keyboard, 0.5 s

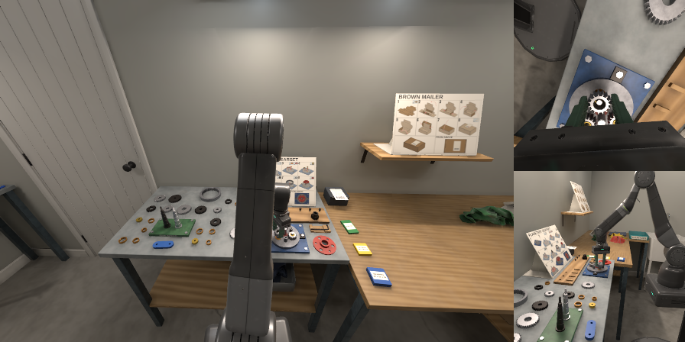R 97 633 560, 0 100 0, -46 0 89, 41. Base. Camera 1552, 0 48 87, 100 0 0

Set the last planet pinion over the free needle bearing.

> f12 x9
